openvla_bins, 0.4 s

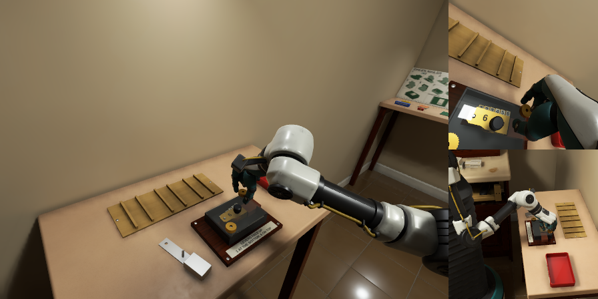R 46 117 608, -11 86 49, -46 -48 75, 16, tips 14 27 124, 15 74 126, 6 43 74, -10 40 66, -21 39 59. Base. Camera 1313, 9 -88 -47

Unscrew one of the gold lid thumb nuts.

145 120 146 128 128 127 34 128 128 128 128 128 128 128 128 128 128 128 128 128 128 128 128 129 129
